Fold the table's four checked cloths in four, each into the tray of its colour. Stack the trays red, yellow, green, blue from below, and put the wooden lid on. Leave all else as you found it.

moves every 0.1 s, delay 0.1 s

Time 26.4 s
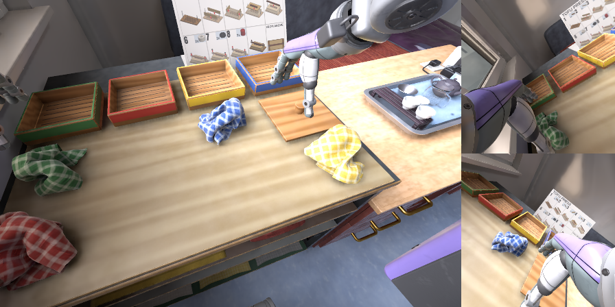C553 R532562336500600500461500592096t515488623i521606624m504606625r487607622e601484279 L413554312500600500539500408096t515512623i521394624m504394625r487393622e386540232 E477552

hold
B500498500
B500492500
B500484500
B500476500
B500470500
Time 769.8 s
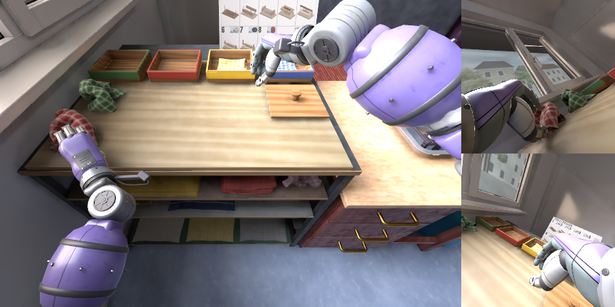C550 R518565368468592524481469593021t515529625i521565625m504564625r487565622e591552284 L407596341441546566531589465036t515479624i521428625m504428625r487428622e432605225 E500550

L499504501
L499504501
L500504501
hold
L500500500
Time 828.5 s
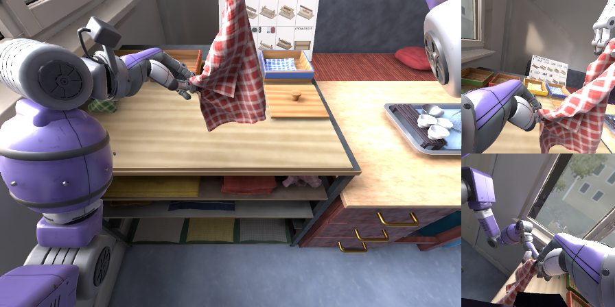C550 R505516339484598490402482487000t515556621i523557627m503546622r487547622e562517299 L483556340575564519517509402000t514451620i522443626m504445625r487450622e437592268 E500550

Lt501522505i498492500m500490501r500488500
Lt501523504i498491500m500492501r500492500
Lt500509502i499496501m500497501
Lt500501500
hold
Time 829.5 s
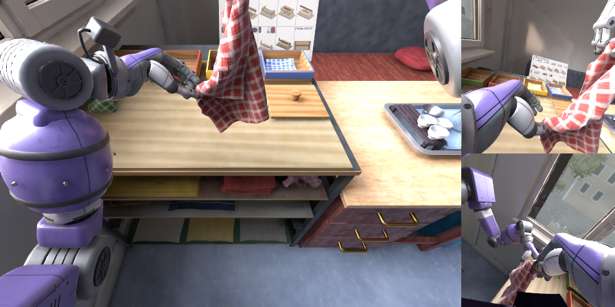C550 R505516339484598490402482487000t515556621i523557627m503546622r487547622e562517299 L483556340575564519517509402022t515472624i521434626m504434626r487434621e437592268 E500550

L490501497499500497500
L485503496499500495500
L482505494499500494500
L480506494499500493500
L480508494499500493500
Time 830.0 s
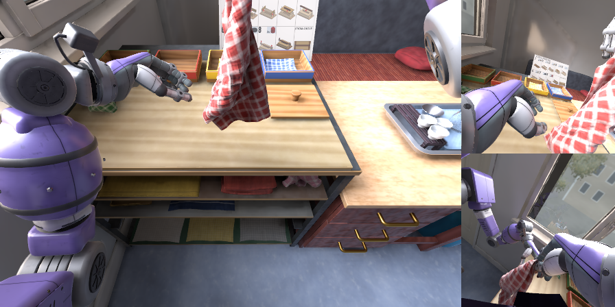C550 R505516339484598490402482487000t515556621i523557627m503546622r487547622e562517299 L478557339578560518518507402022t515472624i521434626m504434626r487434621e435593264 E500550

L482510494499499492500
L482512494499499490500
L483515494499499489500
L484516495500500489500e498510475
L488514496500500491500e494507478
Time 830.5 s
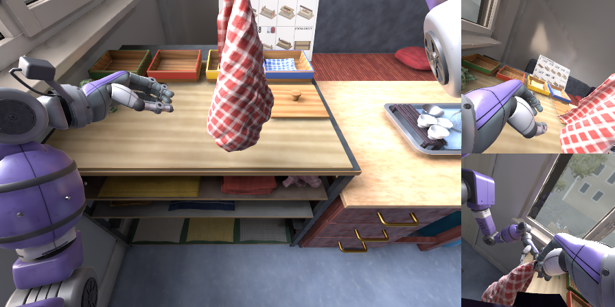C550 R505516339484598490402482487000t515556621i523557627m503546622r487547622e562517299 L469561335586548518519503402022t515472624i521434626m504434626r487434621e433599254 E500550

L491511497500499493500e492504482
L495506498
hold
hold
hold
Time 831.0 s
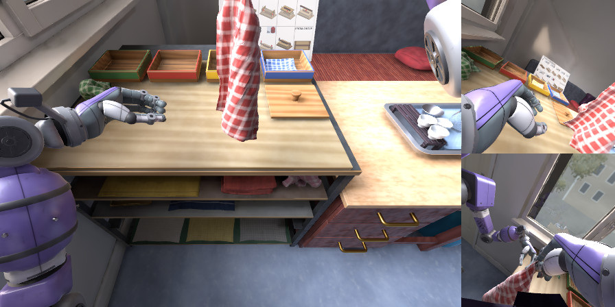C550 R505515339484598490402482487000t515556621i523557627m503546622r487547622e562517299 L464566334591537519520500402022t515472624i521434626m504434626r487434621e431601246 E500550

hold
hold
hold
hold
hold
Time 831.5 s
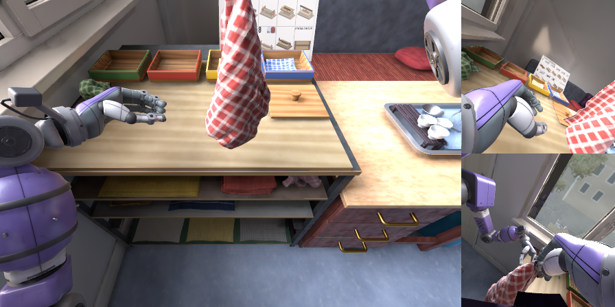C550 R505516339484598490402482487000t515556621i523557627m503546622r487547622e562517299 L464566334591538519520500402022t515472624i521434626m504434626r487434621e431601246 E500550

hold
hold
hold
hold
hold
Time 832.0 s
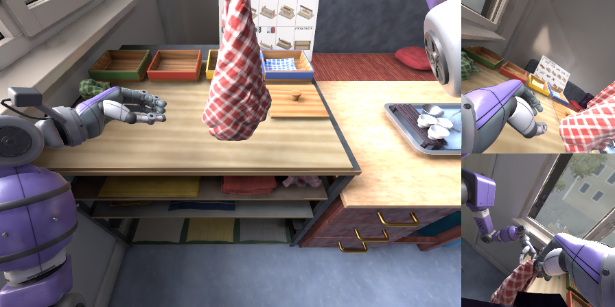C550 R505516339484598490402482487000t515556621i523557627m503546622r487547622e561517299 L464566334591538519520500402022t515472624i521434626m504434626r487434621e431601246 E500550

hold
hold
hold
hold
hold
